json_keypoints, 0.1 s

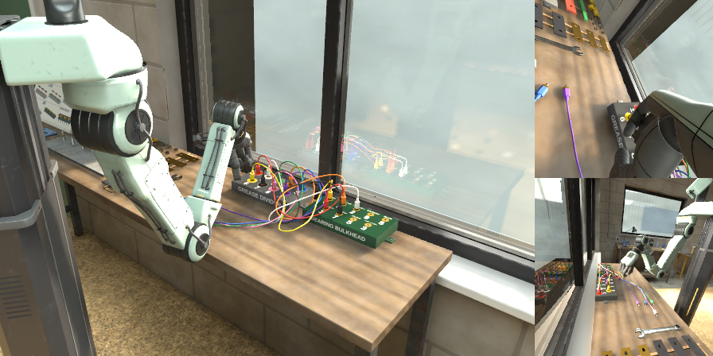R 375 417 111, 14 -8 -99, 21 98 -5, 11, tips 22 35 129, 24 78 131, 8 52 89, -14 49 79. Base. Camera 182 -883 742, 19 88 -44, 98 -21 0
{"arm": {"points": [357.7, 426.9, 229.4, 371.8, 401.7, 111.9, 378.3, 431.8, 110.3], "thumb": [22.2, 34.9, 128.9], "index": [23.6, 77.6, 130.8], "middle": [8.3, 52.3, 89.3], "ring": [-13.6, 48.5, 79.3]}, "base": [0.0, 0.0, 0.000]}

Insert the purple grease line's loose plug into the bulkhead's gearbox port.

{"arm": {"points": [341.4, 454.3, 215.2, 328.5, 434.0, 96.5, 341.5, 462.3, 94.4], "thumb": [22.2, 34.5, 128.6], "index": [23.2, 78.0, 131.0], "middle": [8.3, 52.3, 89.4], "ring": [-13.6, 48.7, 79.0]}, "base": [0.1, 0.0, 0.000]}
